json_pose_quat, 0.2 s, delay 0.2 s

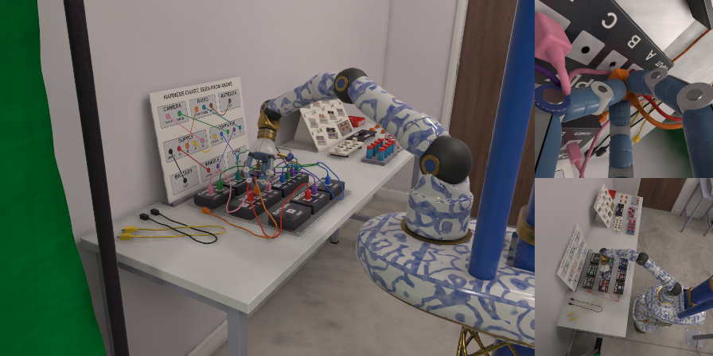R 608 -65 878, -13 55 -83, -23 79 56, 6, tips 0 -7 143, 13 4 146, -12 3 146. Base. Camera -92 1018 1375, 49 -80 -34, -85 -52 0
{"arm": {"position": [0.608, -0.065, 0.878], "rotation": [0.027, 0.132, -0.947, -0.293], "gripper": 0.006, "thumb": [0.000, -0.007, 0.143], "index": [0.013, 0.004, 0.146], "middle": [-0.012, 0.003, 0.146]}, "base": [0.000, 0.000, 0.000]}

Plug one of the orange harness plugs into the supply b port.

{"arm": {"position": [0.624, -0.062, 0.878], "rotation": [0.025, 0.130, -0.946, -0.296], "gripper": 0.000, "thumb": [0.000, 0.002, 0.138], "index": [-0.010, -0.006, 0.132], "middle": [0.010, -0.005, 0.132]}}
